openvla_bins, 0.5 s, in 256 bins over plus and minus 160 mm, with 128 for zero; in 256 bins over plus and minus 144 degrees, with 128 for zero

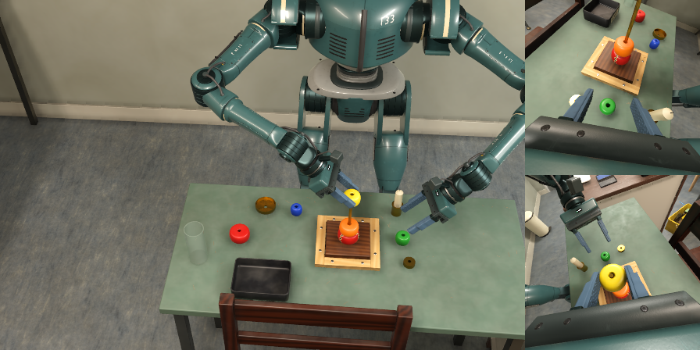R 227 53 1704, 73 58 35, -24 71 -66, 43. L 391 116 1777, -70 55 46, -9 -71 70, 67. Base. Camera 1464, -3 -70 -72

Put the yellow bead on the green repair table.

103 98 103 128 128 128 81 59 129 123 128 131 131 156 128 128 128
